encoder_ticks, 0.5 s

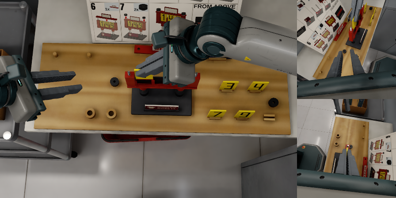R joints 89 31 -91 105 -80 57 -20, 584 25 224, -1 55 -83, 100 1 0, 3. L joints 58 60 -53 128 -99 66 2, 549 184 233, 32 -56 -76, -87 -50 0, 24. Torso joints 838. Base. Camera 314 -18 1040, 24 3 -97, 3 -100 -3
3062,2403,1017,3241,1137,2698,1820,3,2708,2734,1442,3509,924,2794,2074,24,838,0,0,2048

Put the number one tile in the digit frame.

3060,2399,1017,3239,1132,2694,1823,0,2707,2735,1443,3509,924,2794,2073,24,838,0,0,2048
